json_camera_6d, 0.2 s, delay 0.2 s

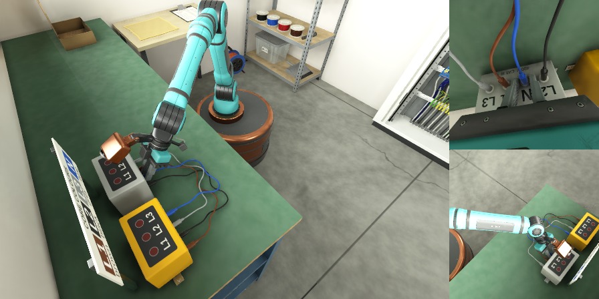R -267 83 769, -45 79 41, 60 61 -52, 23. Camera 695, -1 -64 -77
{"arm": {"position": [-0.267, 0.083, 0.769], "rotation": [0.662, -0.011, 0.750, 0.600, 0.607, -0.521], "gripper": 0.023}}

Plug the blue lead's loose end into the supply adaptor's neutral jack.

{"arm": {"position": [-0.240, 0.045, 0.754], "rotation": [0.662, -0.006, 0.750, 0.593, 0.616, -0.518], "gripper": 0.023}}
